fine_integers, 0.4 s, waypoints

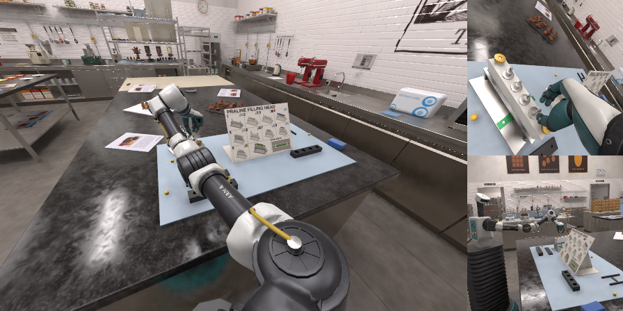R 590 -573 204, 0 0 -100, 17 -99 0, 22, tips 15 28 124, 23 65 125, 6 66 125, -10 41 62, -22 40 57. Base. Head -58 34. Camera 58 -80 563, 41 -70 -58, -85 -53 3
59004,-57261,20402,31261,2717,18,2238,1527,2818,12409,2338,6541,12516,609,6571,12536,-1030,4058,6213,-2154,3956,5707,0,0,0,-10164,5986

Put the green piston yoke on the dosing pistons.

59017,-57328,20444,31262,2711,29,3633,1420,1130,12622,2140,8448,12779,509,5107,11032,-1037,3979,6517,-2106,3973,5772,4,-10,2,-10156,5985
